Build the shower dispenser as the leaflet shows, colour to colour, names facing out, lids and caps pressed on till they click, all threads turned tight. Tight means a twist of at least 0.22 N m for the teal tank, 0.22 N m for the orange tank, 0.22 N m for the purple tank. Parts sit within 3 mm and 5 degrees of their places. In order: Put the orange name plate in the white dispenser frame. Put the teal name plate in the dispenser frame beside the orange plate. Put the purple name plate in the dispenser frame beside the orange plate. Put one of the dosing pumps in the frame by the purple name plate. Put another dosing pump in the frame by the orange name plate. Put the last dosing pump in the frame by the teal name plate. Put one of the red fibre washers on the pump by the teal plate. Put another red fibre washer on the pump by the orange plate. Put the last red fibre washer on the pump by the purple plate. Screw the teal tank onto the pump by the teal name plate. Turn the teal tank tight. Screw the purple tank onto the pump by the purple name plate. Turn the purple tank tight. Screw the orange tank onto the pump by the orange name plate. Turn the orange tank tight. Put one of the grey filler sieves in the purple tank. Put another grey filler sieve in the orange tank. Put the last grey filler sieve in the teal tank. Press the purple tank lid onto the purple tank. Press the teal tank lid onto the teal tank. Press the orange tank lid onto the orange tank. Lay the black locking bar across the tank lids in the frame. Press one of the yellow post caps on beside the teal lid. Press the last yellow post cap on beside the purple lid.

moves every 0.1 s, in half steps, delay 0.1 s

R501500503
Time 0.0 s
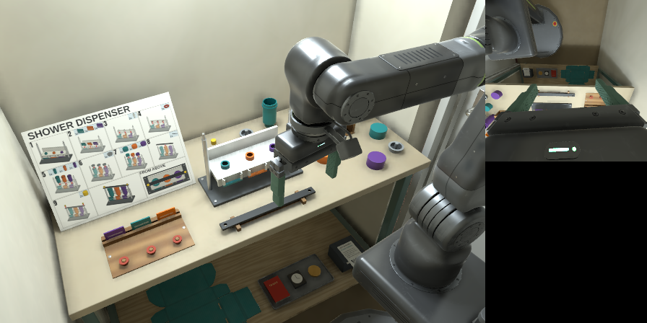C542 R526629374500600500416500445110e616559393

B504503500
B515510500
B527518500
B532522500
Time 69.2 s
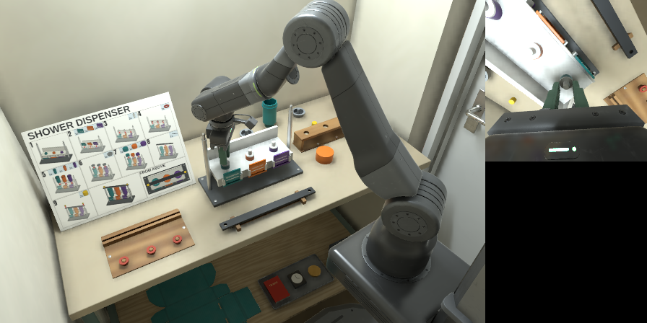C542 R482698474500600500480500402023e534580427

R501424496500500500516
R503434486
R505456472
R507482449
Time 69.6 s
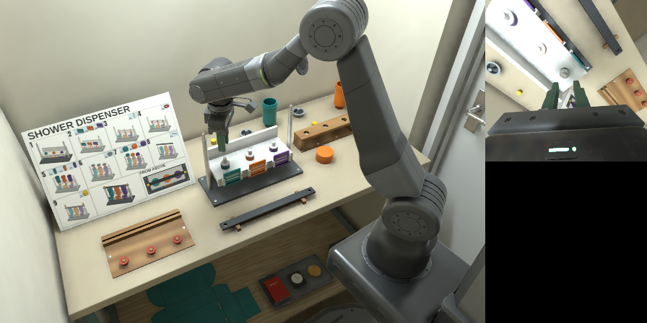C542 R482684471500600500480500402039e542574421

R504502427
R498524408
R488538399500498500500
R476546397
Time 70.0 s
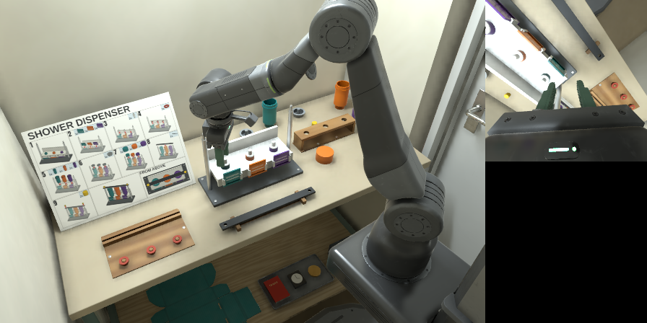C542 R482687455500600500480500402039e543572415

R466546402
R454546408
R441546414
R429546425
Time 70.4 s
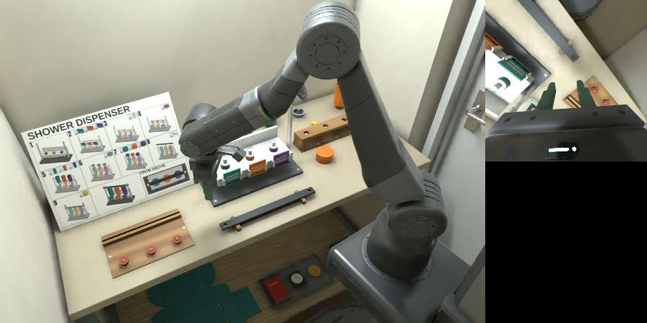C542 R473697434500600500481500402039e536574407

R423546435
R425546449
R433546460
R450546474499498502500
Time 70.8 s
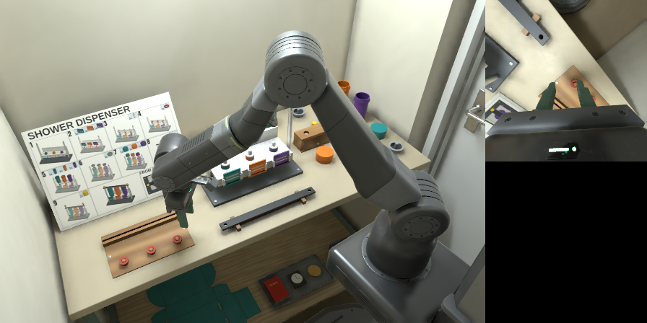C542 R455709420500600500481500402039e519586400

R467546484
R486536493
R496524499
R500510500
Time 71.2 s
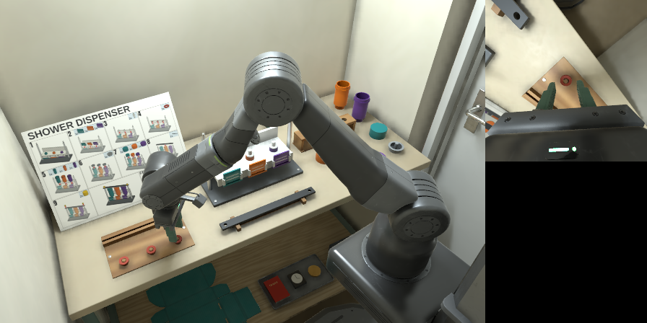C542 R450717418500600500482500402039e513593399

R502502501500500500500
hold
hold
R503498499
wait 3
R502512501
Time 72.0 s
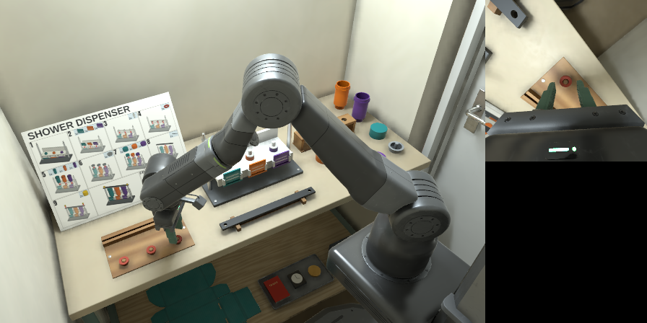C542 R450718418500600500482500402039e512593399

R502526501
R502528501
R504520501
R504510501
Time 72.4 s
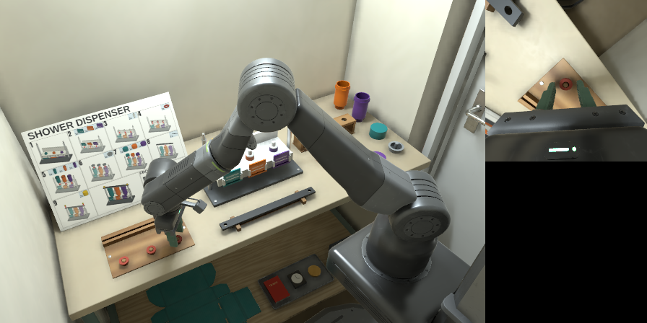C542 R450722418500600500482500402039e510595399

hold
hold
R503498499500500500460
hold
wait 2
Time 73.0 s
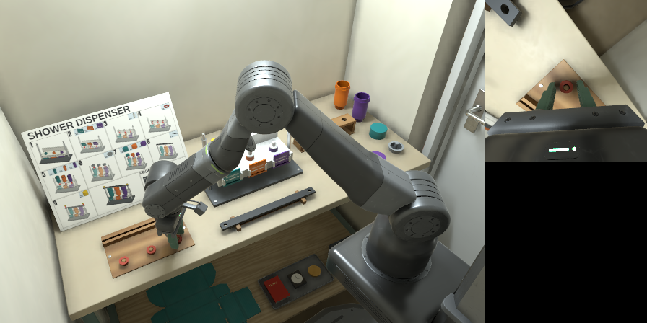C542 R450724418500600500482500402039e509596399

hold
hold
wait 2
R502480501
R506460502
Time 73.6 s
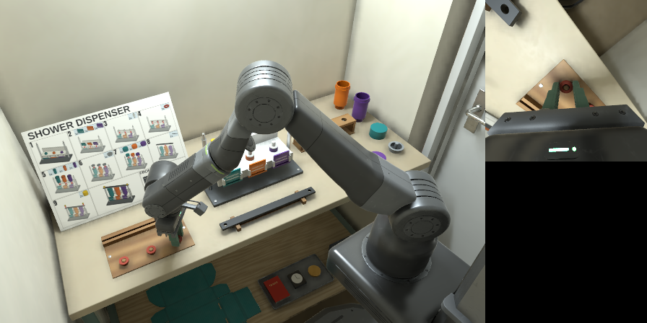C542 R450724418500600500482500402025e509596399

R517448506
R532448511
R551446524
R568444536
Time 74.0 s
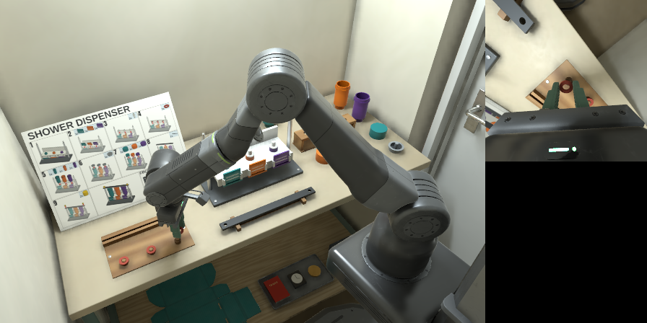C542 R453714420500600500482500402025e516590400

R580444551500502500500
R584446563
R578446575
R567446582
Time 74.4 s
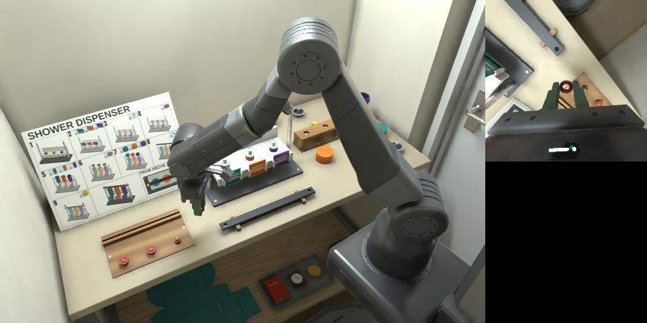C542 R471701432499600500481500402025e533576407

R553444590
R541446597
R529448599
R517452597
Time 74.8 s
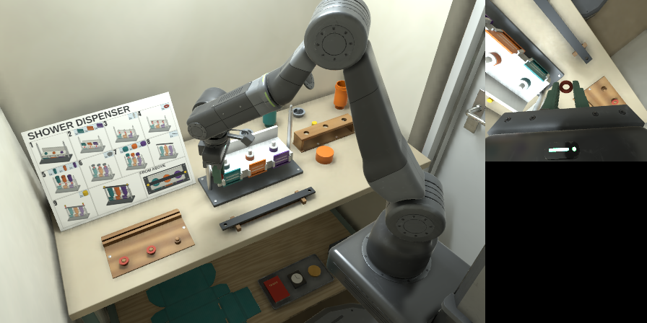C542 R481689452500600499481499402025e543572414

R507466589
R501482577500502500500
R500508555
R500530536
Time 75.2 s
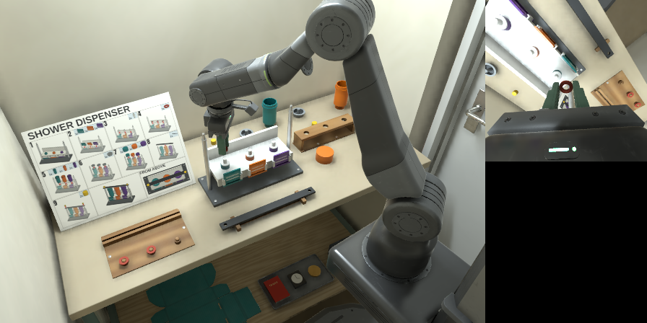C542 R483683468500600499480499402025e543573420

R500548519
R501556504
R501544498502500501500
R503526499
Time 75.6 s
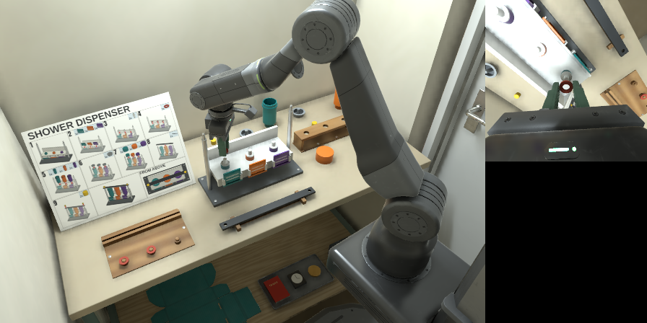C542 R482694474500600499480499402025e536578426

R503512499
R503504499
hold
hold
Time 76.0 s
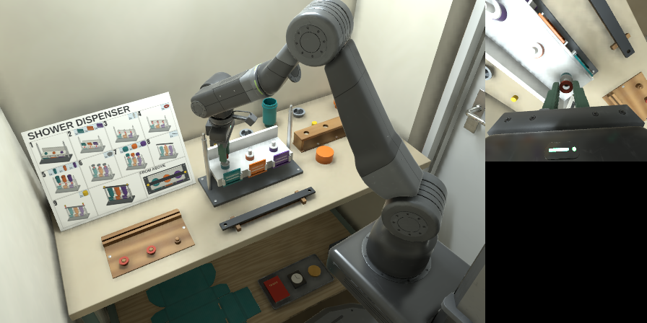C542 R482697474500600500480500402025e536579426

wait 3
R503500499
R503504499
R503508499
R503508499
R503508499
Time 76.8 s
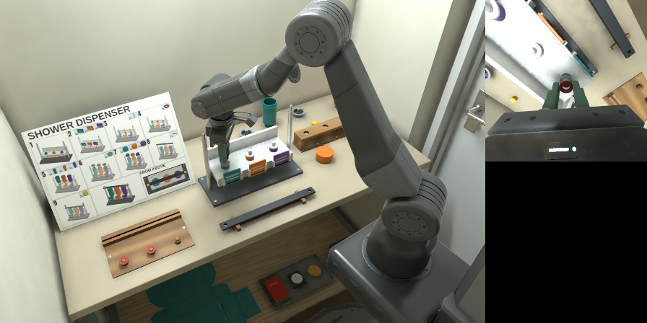C542 R482698473500600500480500402025e535580427

R503508499
R502508501
R502508501
R503508499
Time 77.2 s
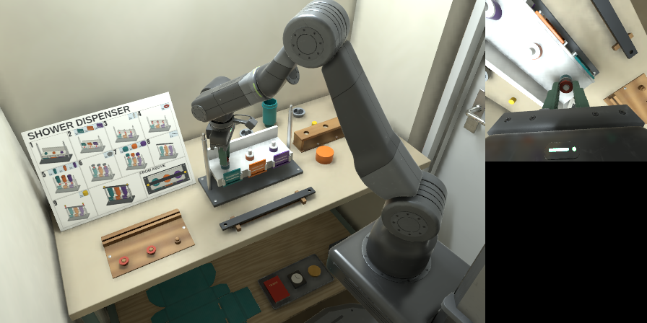C542 R482700473500600500480500402025e534580427

R504508499
R503506499
hold
R503500499
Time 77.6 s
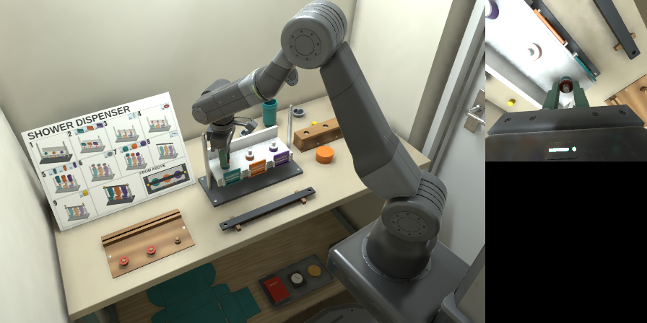C542 R482702473500600500480500402025e533581427

hold
hold
hold
R503498499500500500513
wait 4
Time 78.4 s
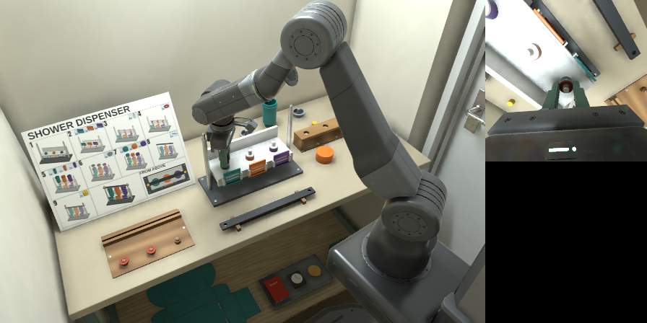C542 R482702473500600500480500402034e533581427

hold
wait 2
R502476501
R502452501
R503432499
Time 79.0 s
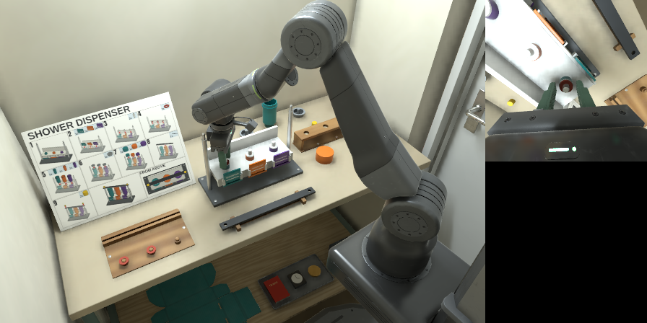C542 R482701474500600500480500402038e534580427

R503422497500500500503
R502430488
R500448477
R494472456500502500500
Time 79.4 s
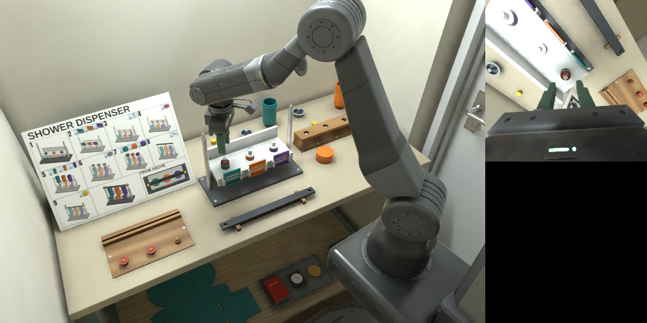C542 R482684472500600500480500402040e542574422

R490490437500504500500
R483510414500504500500
R475526400500504500500
R464534395500506500500
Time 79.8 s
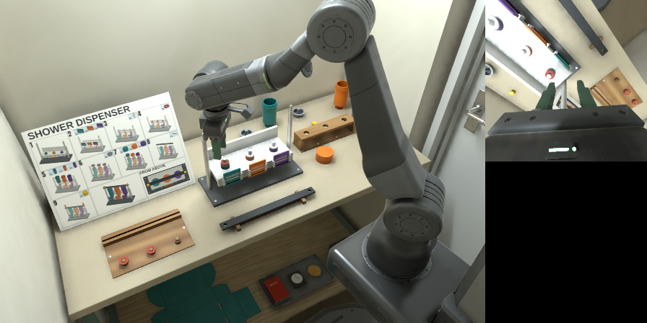C542 R480683460500600500478500402041e543572416

R456538396500506500500
R445542401497506501500
R439544407497506501500
R430542415499506502500
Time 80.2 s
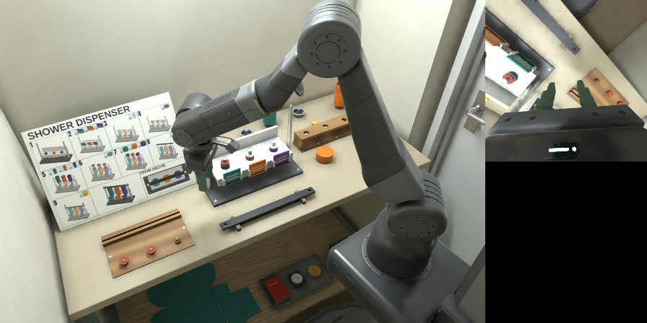C542 R468693435500600500473500404041e532577405

R421542422499506502500
R414542430500506500500
R410542437500506500500
R415542447499504502500
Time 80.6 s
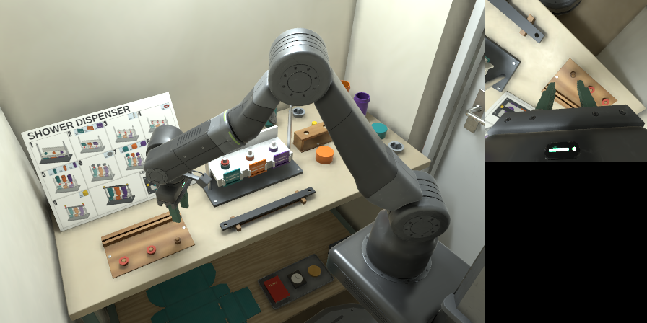C542 R450702418501600501469501405041e518588398

R427542460497504501500
R443546474
R461550484499502502500
R480540491
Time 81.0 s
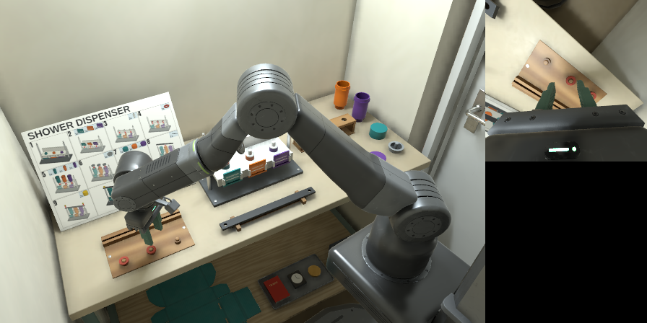C542 R435713410501600500466500406041e506600395

R494524498
R500510500
hold
hold
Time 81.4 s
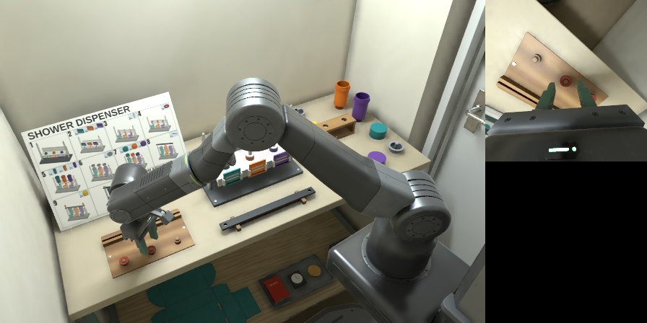C542 R433718410500600500466500406041e505602395

hold
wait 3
R504512501
R504526501
R502528501
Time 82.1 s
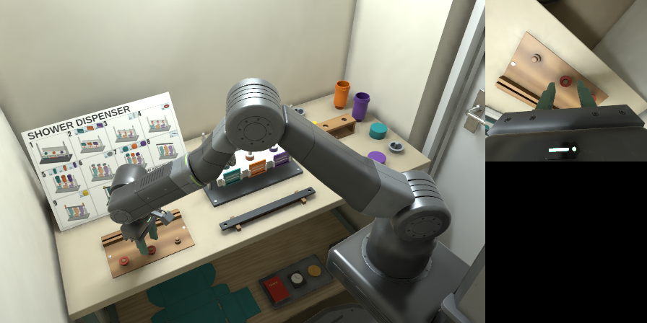C542 R433719410500600500466500406041e504602395

R502520501
R502510501
hold
hold
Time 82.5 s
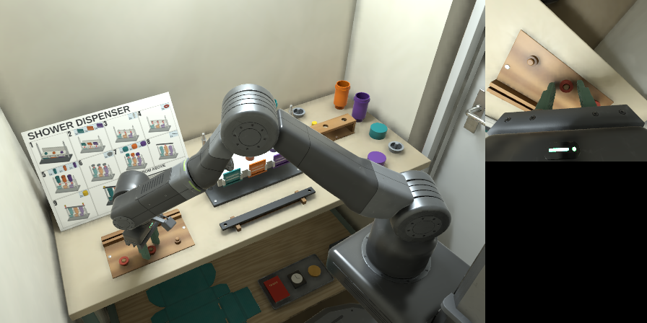C542 R433724410500600500466500406041e502605395

R503498499500500500460
hold
hold
hold
hold
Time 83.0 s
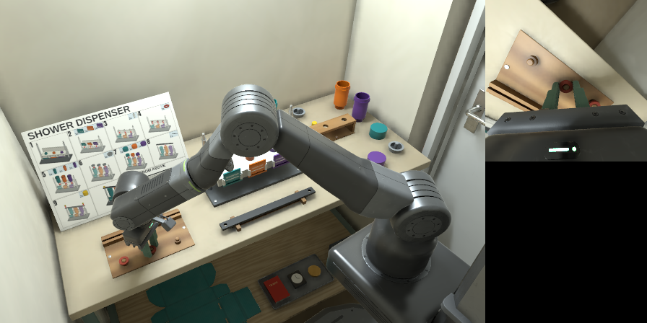C542 R433724410500600500466500406025e502605395

hold
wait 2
R504476501
R507454504
R516440514
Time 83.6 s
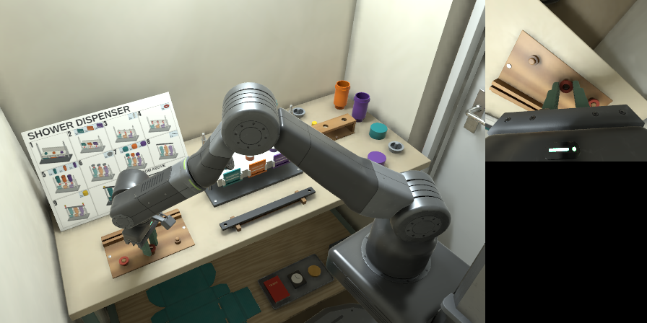C542 R433719410500600500466500406025e504602395

R527438526500502500500
R546436545500504500500
R563438564500506500500
R571438575500506500500
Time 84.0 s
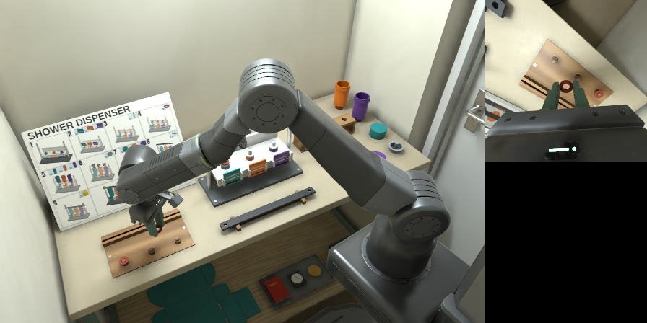C542 R442706420500600500463500407025e514591400

R576440579500506500500
R578440582501506498500
R576440581501506498500
R576444579501506498500
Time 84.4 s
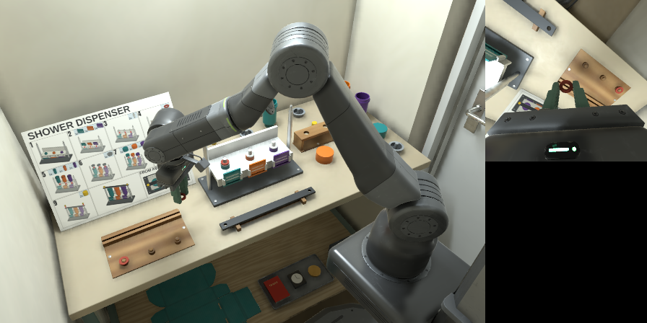C542 R458693437500600499459499409025e528580408

R576450579501506498500
R574466579502506501500
R575484577502506501500
R579496582501506498500
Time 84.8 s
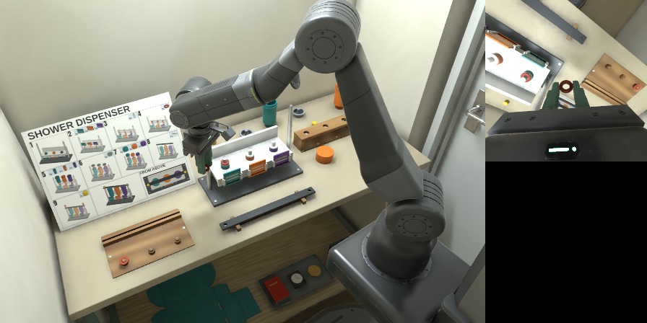C542 R474686454499600500455500411025e539574414

R584502588501506498500
R584504588500506500500
R579504582502506501500
R569510570503506499500
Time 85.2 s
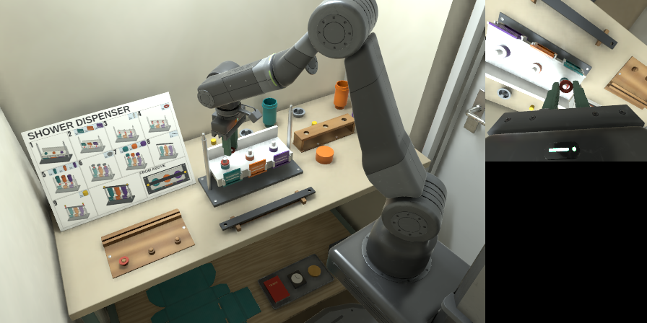C542 R490687471500600499452499412025e544572421

R554516557501504498500
R539528539500504500500
R528538524
R515536512
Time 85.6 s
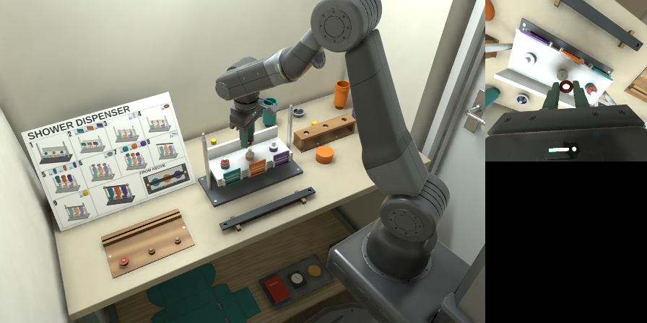C542 R501693482500600499449499414025e546574429

R505526504
R503512499
hold
hold
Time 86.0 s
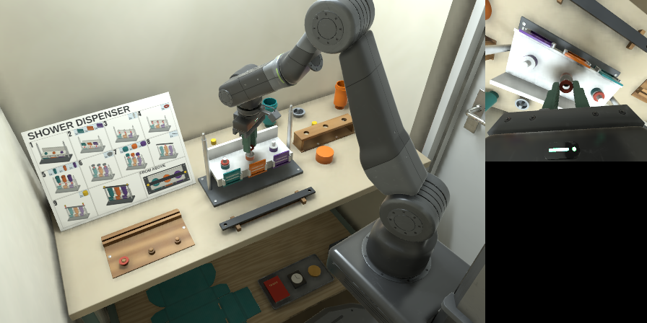C542 R501697483500600500449500414025e545575430

hold
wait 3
R501502498
R500506500
R500508500
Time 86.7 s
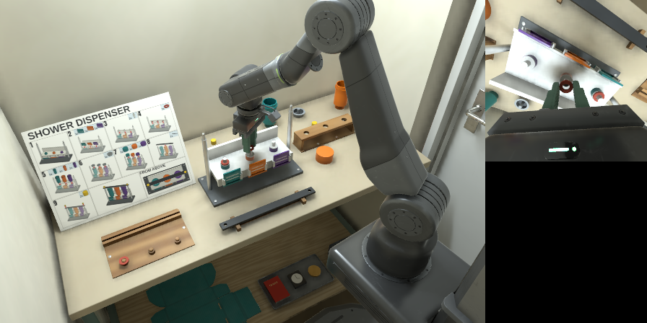C542 R501697483500600500449500414025e545575431

R503508499
R503508497
R503510499
R503510499
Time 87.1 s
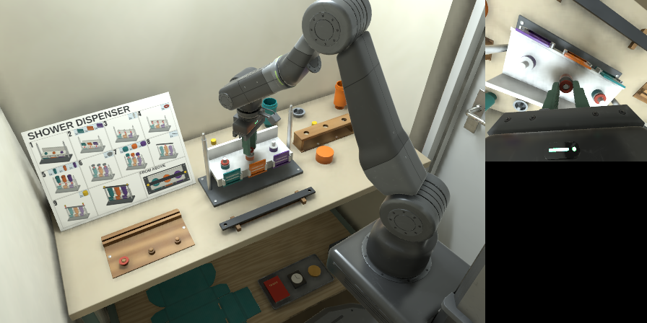C542 R501699483500600500449500414025e544576431

R503510499
R503508499
R501508498
R501506498
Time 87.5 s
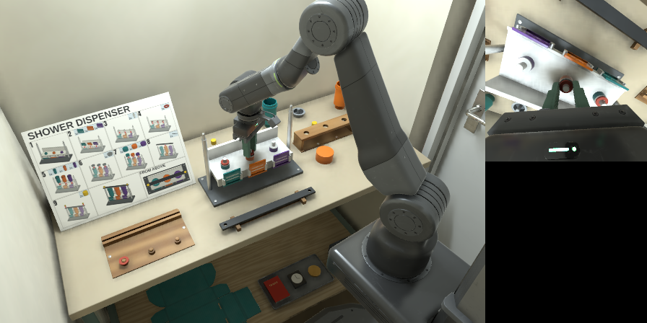C542 R501702483500600500449500414025e542577432

hold
R502500501
hold
hold
R503500499500500500513
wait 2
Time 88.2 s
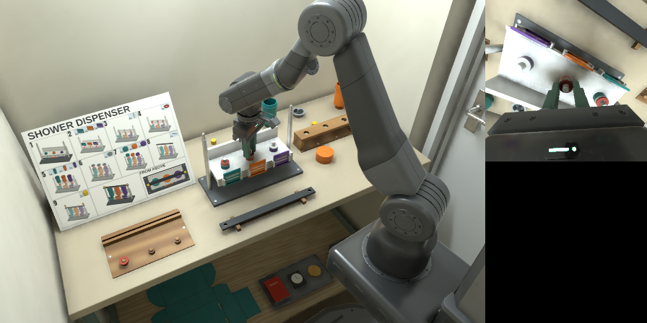C542 R501702483500600500449500414025e542578433

hold
hold
hold
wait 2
R503478499
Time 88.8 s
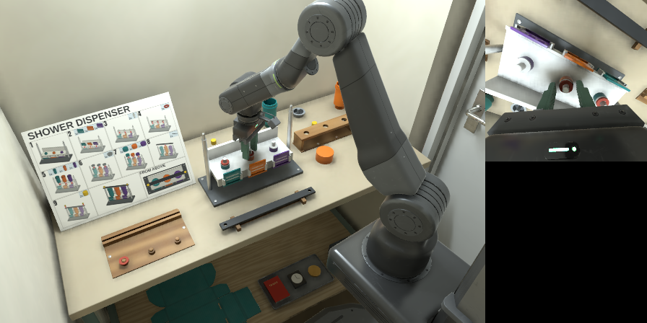C542 R501702483500600500449500414038e542578433

R501458498500500500503
R500446494
R496448486
R486460466
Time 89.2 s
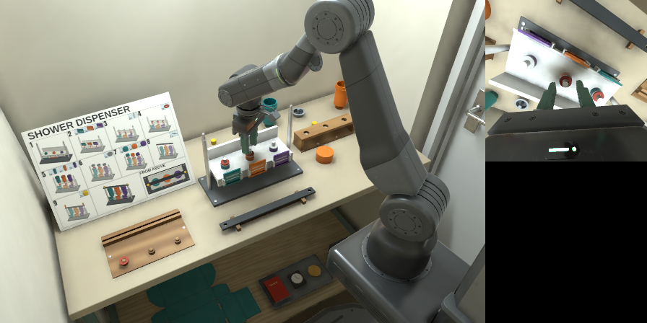C542 R501694482500600500449500414038e547574428

R476476447500498500500
R466494427
R456508413500498500500
R447516403
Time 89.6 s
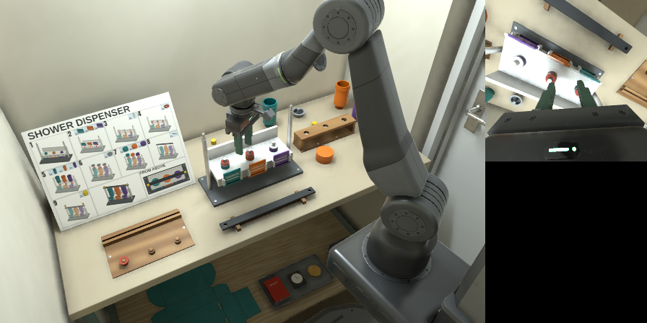C542 R494690470500600500449500414041e546572420

R441520401500498500500
R436520402499496502500
R433520405
R428520408499498502500
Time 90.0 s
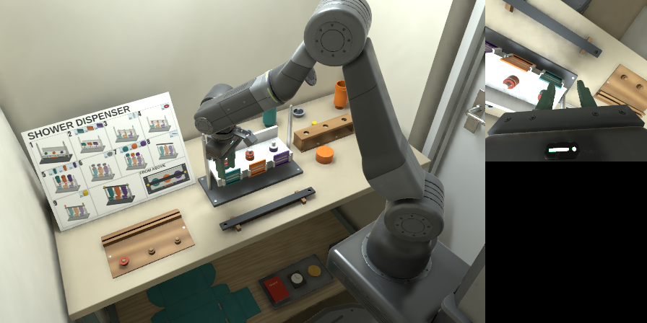C542 R483694451500600500451501413041e540573414

R422520412500498500500
R419520417498496499500
R415520420
R413520426499498502500
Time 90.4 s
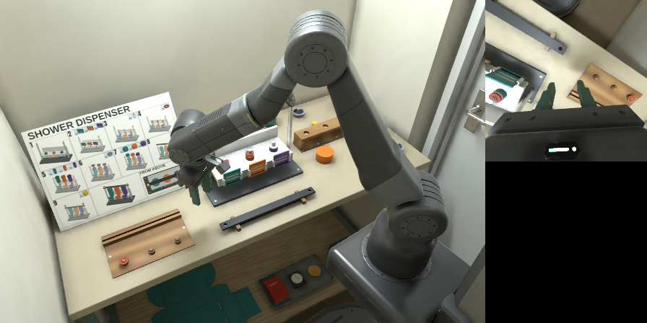C542 R466699432501600501453501412041e529578405

R410520429499498502500
R407520432499496502500
R403520437
R403518443499498502500
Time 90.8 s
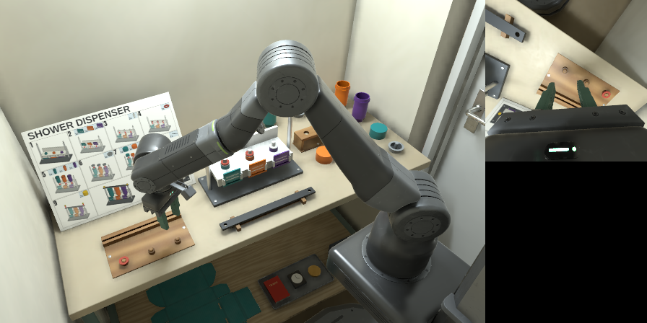C542 R446703416501600500455501411041e517588398

R406518448499498502500
R415522458
R429528467499498502500
R449534476
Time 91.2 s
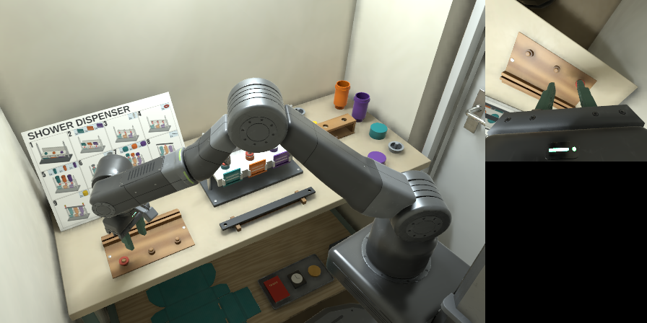C542 R425708405500600500456501410041e504603392

R467538484
R483534494
R494524498
R500510500
